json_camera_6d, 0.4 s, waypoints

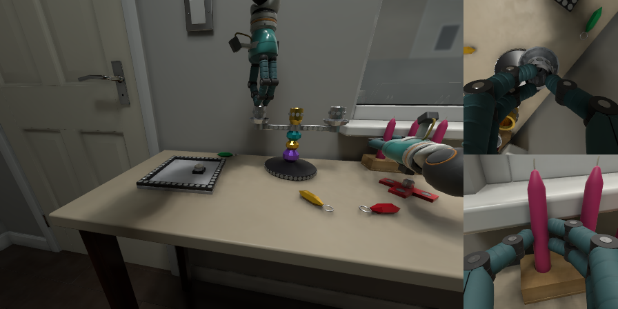R 428 -35 442, 40 -26 88, 92 14 -37, 12, tips 0 -15 145, 12 14 147, -12 14 146. L 73 -144 422, 0 94 34, -34 -32 88, 8, tips 0 13 146, 12 -12 147, -12 -12 147. Base. Head 10 20. Camera 201, 0 -94 -34
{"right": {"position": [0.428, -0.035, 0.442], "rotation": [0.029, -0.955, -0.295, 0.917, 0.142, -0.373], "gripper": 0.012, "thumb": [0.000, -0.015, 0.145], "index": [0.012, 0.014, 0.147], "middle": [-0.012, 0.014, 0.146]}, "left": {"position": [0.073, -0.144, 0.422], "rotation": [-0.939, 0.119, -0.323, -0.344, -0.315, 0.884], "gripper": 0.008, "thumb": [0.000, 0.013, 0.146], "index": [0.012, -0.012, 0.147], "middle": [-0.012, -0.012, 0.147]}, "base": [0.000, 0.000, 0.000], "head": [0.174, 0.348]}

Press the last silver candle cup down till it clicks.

{"right": {"position": [0.429, -0.042, 0.437], "rotation": [0.014, -0.951, -0.309, 0.981, 0.072, -0.178], "gripper": 0.000, "thumb": [0.000, 0.005, 0.135], "index": [0.012, -0.003, 0.139], "middle": [-0.012, -0.001, 0.140]}, "left": {"position": [0.038, -0.147, 0.410], "rotation": [-0.940, 0.116, -0.321, -0.342, -0.317, 0.885], "gripper": 0.044, "thumb": [0.000, 0.030, 0.146], "index": [0.012, -0.030, 0.147], "middle": [-0.012, -0.031, 0.146]}, "base": [0.000, 0.000, 0.000], "head": [0.174, 0.348]}
